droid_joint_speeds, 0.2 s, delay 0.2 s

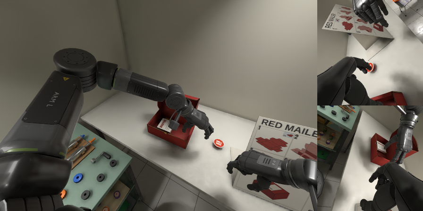R joints 75 70 -75 137 82 -56 4, 322 -154 953, 0 1 -100, 45 89 1, 29, tips 15 16 124, 15 77 125, 6 43 74, -9 40 66, -21 39 60. L joints 110 29 -118 104 106 -31 -23, 457 11 946, 17 2 -99, -9 100 0, 81, tips 15 1 124, 24 -96 125, 6 -94 125, -10 -40 66, -22 -39 60. Torso joints 288. Base. Head 22 38. Camera 93 32 1388, 70 30 -65, 38 -93 -2

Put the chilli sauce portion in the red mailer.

[0.01, 0.00, 0.06, 0.02, 0.04, -0.04, 0.01, 0.70, 0.000, 0.000, 0.000, 0.000, 0.000, 0.000, 0.000, 0.000, 0.000, 0.000, 0.000, 0.000, 0.000, 0.000, 0.000, -0.17, -0.66, -0.02, -0.71, -0.08, 0.05, 0.41, 0.29, 0.000, -0.039, 0.001, 0.000, 0.011, 0.000, 0.000, 0.017, 0.000, 0.000, 0.000, -0.016, -0.004, 0.000, -0.007, -0.014, 0.000, 0.000, 0.00, 0.00, 0.00]
